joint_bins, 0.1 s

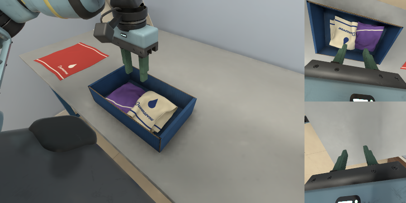R joints 146 59 -88 113 -73 103 -33, 467 -289 152, 1 0 -100, 100 -1 1, 46. L joints 153 62 -94 119 110 -101 59, 436 290 148, 0 0 -100, 0 100 0, 46. Torso joints 254. Base. Head 40 47. Camera 221 51 373, 52 44 -73, 64 -77 0

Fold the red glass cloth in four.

128 128 128 128 128 128 128 106 127 125 128 129 128 129 131 107 128 128 131 128 128 128
